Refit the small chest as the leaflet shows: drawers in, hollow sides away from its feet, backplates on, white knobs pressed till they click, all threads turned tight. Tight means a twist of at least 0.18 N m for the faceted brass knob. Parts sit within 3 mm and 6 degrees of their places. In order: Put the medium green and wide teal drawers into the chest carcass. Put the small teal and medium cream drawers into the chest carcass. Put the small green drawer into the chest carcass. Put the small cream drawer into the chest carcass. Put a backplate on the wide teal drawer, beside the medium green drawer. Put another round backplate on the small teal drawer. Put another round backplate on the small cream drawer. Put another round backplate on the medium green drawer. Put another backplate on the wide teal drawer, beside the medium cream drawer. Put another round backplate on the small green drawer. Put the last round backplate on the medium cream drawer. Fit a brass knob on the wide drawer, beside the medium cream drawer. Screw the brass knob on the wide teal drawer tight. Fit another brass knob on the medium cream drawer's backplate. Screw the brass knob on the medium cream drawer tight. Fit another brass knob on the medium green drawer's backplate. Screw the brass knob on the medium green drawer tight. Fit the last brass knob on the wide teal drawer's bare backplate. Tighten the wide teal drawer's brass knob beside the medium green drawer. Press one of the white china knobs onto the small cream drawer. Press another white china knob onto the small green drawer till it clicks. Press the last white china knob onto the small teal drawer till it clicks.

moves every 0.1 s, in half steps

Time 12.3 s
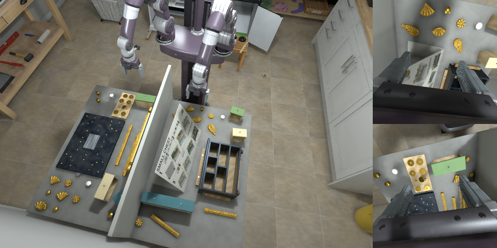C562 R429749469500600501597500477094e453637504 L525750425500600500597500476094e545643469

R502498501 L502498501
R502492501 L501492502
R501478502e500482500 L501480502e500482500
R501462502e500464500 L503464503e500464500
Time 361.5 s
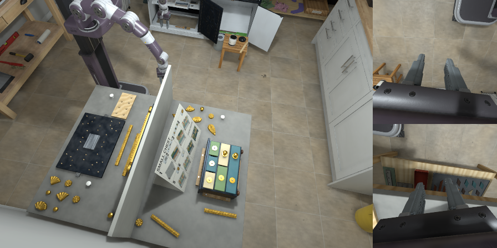C562 R466803501500600500599500513042e426692516 L461783632500600500405500530041e437661632

B435486507
B438486507
B444487507
B451489506
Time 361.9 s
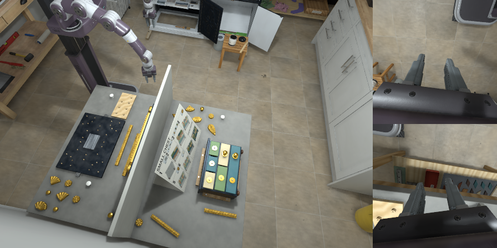C562 R442802502500600500599500515042e401693517 L434783633500600500404500528041e410661633

B459491505
B468493503
B478495502
B489498501
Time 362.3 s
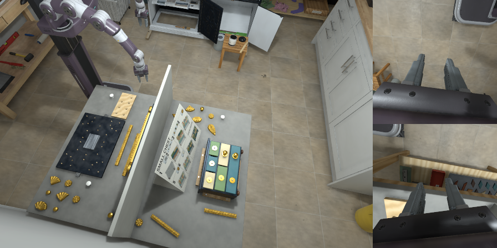C562 R430802503501600500599499516042e387693517 L421782634500600500404500527041e395661633

B495497501
B493491500
B487482500
B480473499
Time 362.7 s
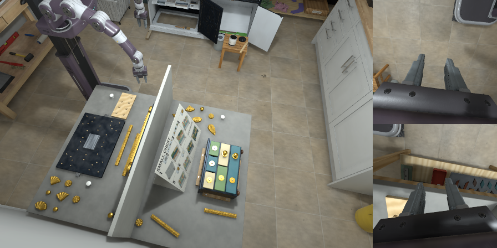C562 R427803500500600500599500516042e383693514 L419784631499600499404500527041e391661631

B473464499
B467457499
B463452499
B460448499
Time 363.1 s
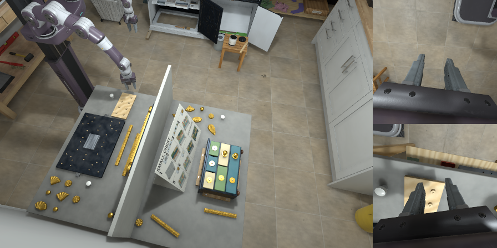C562 R408802483500600500599500515042e367692499 L400783614500600500404500527041e375661616

B458446499
B458445500
B460446499
B461448499
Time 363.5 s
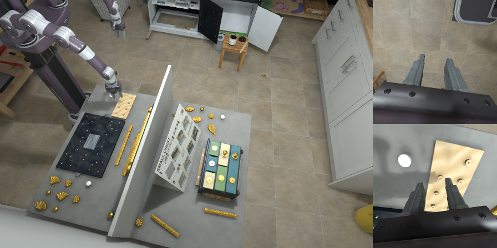C562 R387802463500600500599500515042e346693480 L379783594500600500404500527041e354661596

B464453499
B468459499
B474466499
B480474500
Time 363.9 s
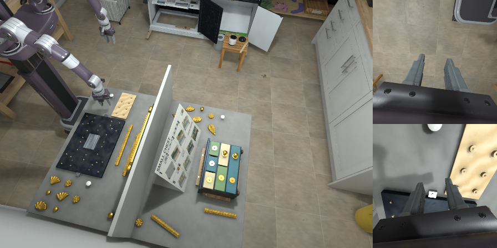C562 R372803448500600501599499515042e329693464 L364783579500600500404500528041e338661581

B487482500
B494491500
B500494499
B504487498
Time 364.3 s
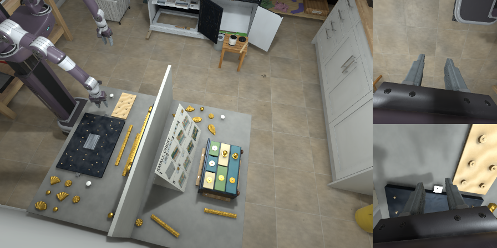C562 R369802445500600500599500515042e325693460 L361783576500600500404500528041e334661576

B507475497
B510463496
B512453495
B514445494
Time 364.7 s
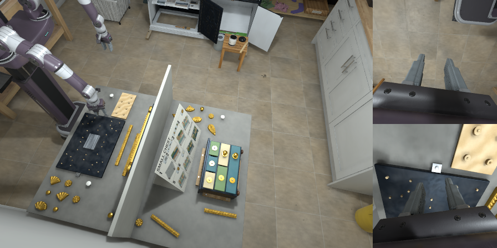C562 R369802430500600500599500514042e325693444 L363783561500600500404500529041e335661560

B516439493
B517436492
B517434492
B517435492
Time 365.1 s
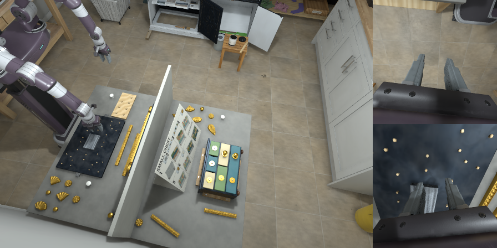C562 R369803396500600500599500511042e325693415 L366783527500600500405500531041e338661532

B516438493
B514444493
B512451494
B510460495
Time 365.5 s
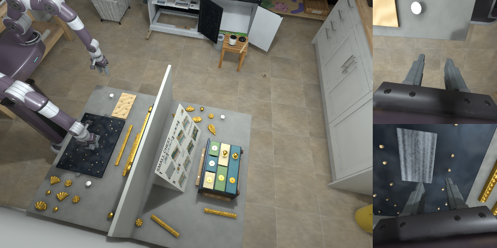C562 R367803369500600501600500509042e324692389 L367783500500600500406500533041e339661505

B508471497
B505483498
B503493499
B505495499
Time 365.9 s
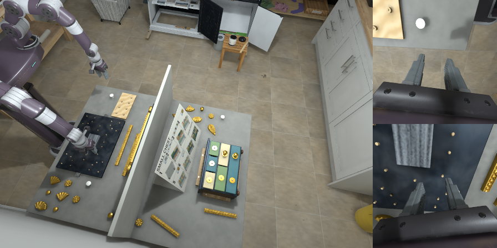C562 R367803363500600501600500509042e324692380 L367783494500600500406500534041e340661496

B513490498
B521481496
B529474495
B536468494
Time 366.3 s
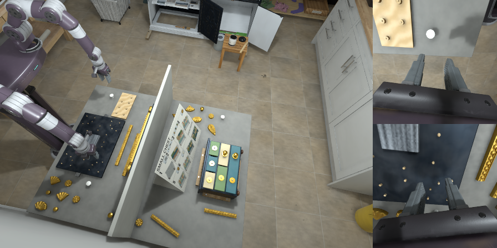C562 R373802351500600500600500508042e329693370 L375783483500600500406500535041e346661486

B542463493
B546459492
B549456491
B552454491
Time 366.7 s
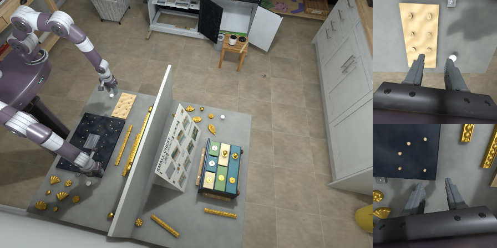C562 R386802327500600500600500505042e342693348 L391783458500600500407500537041e361661463

B552453490
B551454491
B549456491
B546459492
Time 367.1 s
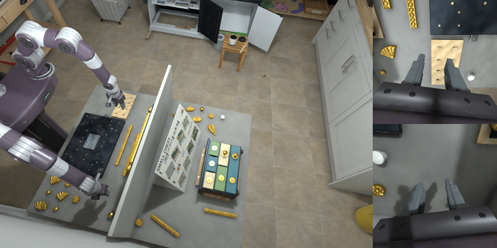C562 R398803299500600501600500503042e355693322 L407783429500600500408500539041e377661436

B542463492
B536469494
B529475495
B521481496
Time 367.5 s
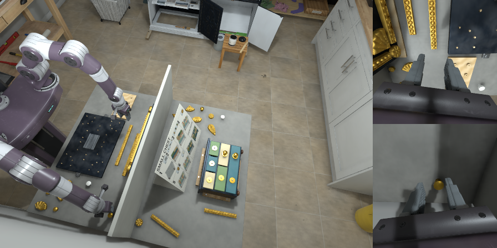C562 R407803280500600501600500501042e364692303 L417783411500600500409500541041e389661417

B513488497
hold
hold
hold
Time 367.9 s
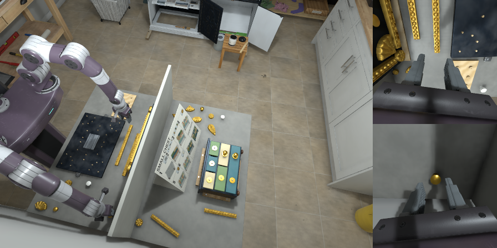C562 R407802278500600500600500501042e366692298 L418783409500600500409500541041e391661413

hold
hold
hold
hold
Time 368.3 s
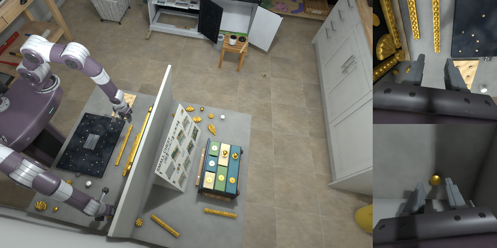C562 R407803278500600501600500501042e366693299 L418783409500600500409500541041e391661412

hold
hold
R508494499500466500500
R520494495500430500500
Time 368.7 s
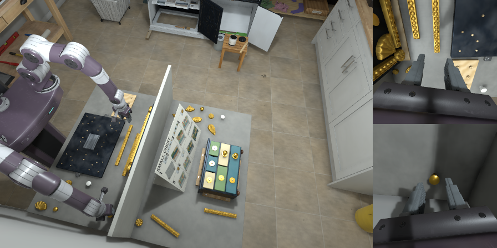C562 R409802278500600501599500516042e366693298 L418783409500600500409500541041e391661412

R523498492500414500500
R520504491498414501500
R511512494497414499500
R501518496499414498500
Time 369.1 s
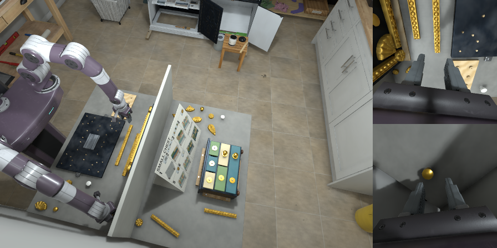C562 R412804276500600500570500571042e366698299 L418783409500600500409500541041e391661412

R491516499500414500500
R486508503500414500500
R485502505497414499500
R485500505497414499500
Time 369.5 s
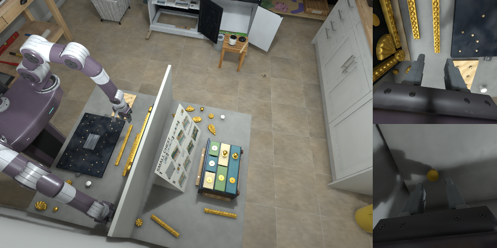C562 R410806276500600500515500599042e366699298 L418783409500600500409500541041e391661412

R486504507498414501500
R487506507500420500500
R491504503500450500500
R494498502500480500500
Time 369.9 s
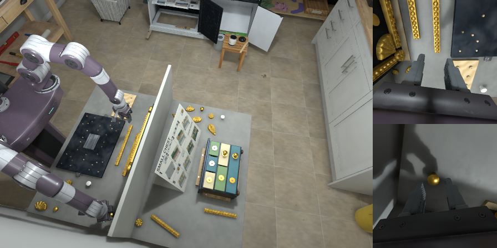C562 R408807277500600500470500595042e366699298 L418783409500600500409500541041e391661412

hold
R498498501
R497500499
R497516497500496500500
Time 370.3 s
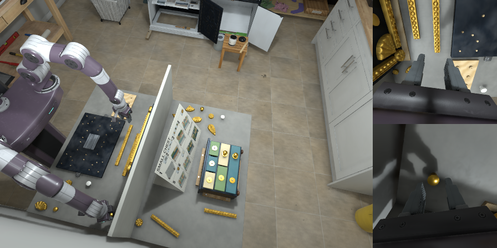C562 R408808277500600501468499595042e366699298 L418783409500600500409500541041e391661412

R494530496498492501500
R492538496
R496532499
R498518501499500498500
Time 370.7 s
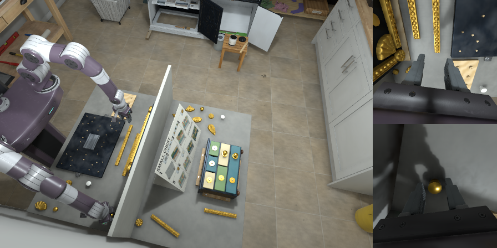C562 R407815276499600500465500594042e365706298 L418783409500600500409500541041e391661412

hold
hold
hold
R498498501500500500460
R498498501500500500460
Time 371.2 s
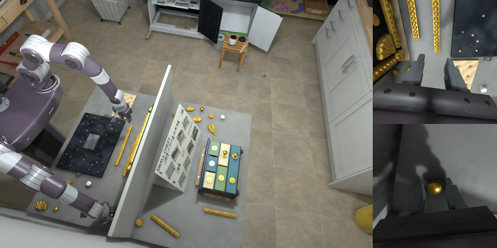C562 R408815276500600500465500594028e365707298 L418783409500600500409500541041e391661412

R498498501500500500472
hold
R488482502 L492494488500506500500
R470456504 L480488462500516500500
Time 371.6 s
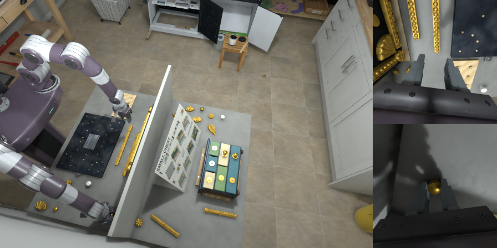C562 R407814277500600500465500594026e365705298 L418783408500600500410500543041e391661412

R449434505 L467492437500526500500
R425424510 L458508417500534500500
R413420512 L451522409500540500500
R412420514501502502500 L450528407500542500500
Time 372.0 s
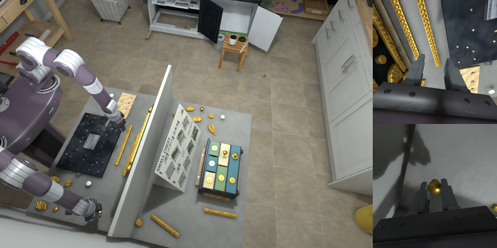C562 R394800278501600499465501594026e361683296 L410784392500600501422499562041e387661400

R415418517 L450530407497542499500
R416416521 L449532410498542501500
R419414524 L447528411498542501500
R422412526 L444526407498544501500
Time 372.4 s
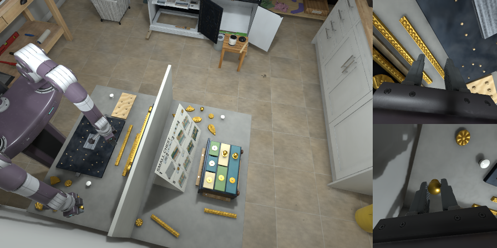C562 R377783282501600499466501594026e352661298 L400790373500600501444499583041e381667384

R424412525 L442522408497542499500
R425412527 L442520408498538501500
R425410527 L444520407498534501500
R424410525 L444520407498530501500
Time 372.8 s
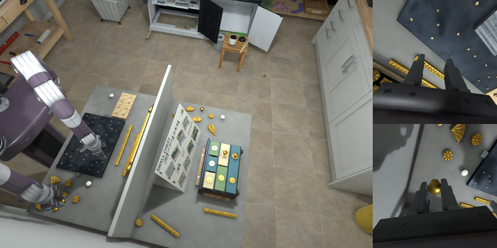C562 R362765287501600499466501594026e339643303 L389795353500600501469499595041e372672370

R423412523 L446522407498524501500
R421416524 L448522408498518501500
R423422521 L448524408496516501500
R428430517501502502500 L450526405496514501500
